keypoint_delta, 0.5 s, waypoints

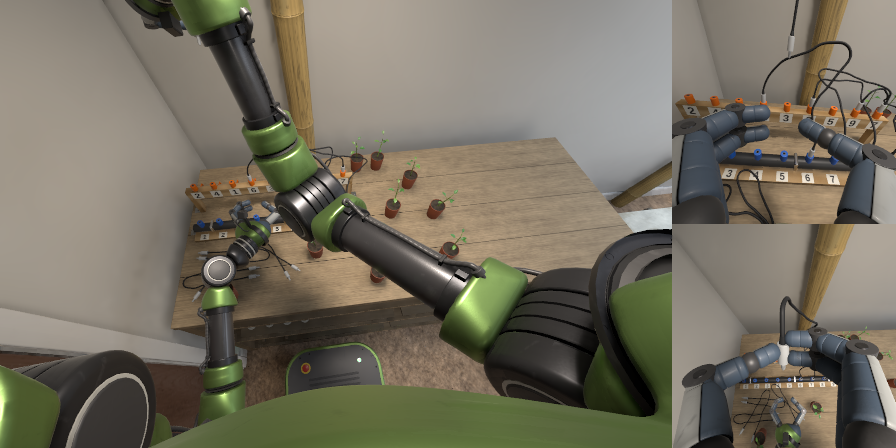R -241 209 525, -9 64 76, 99 -5 16, 4, tips 0 -12 126, 12 9 130, -12 10 130. L -230 610 433, -12 17 98, 99 0 13, 28, tips 0 23 129, 12 -22 131, -12 -22 130. Base. Camera 1708, 0 86 51, 100 0 0

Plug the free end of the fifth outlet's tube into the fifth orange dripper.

R501500501505500501496501499t500506498i500493496m500493496 L501500500504500502495500500t500501500i500500500m500500500 B500500500
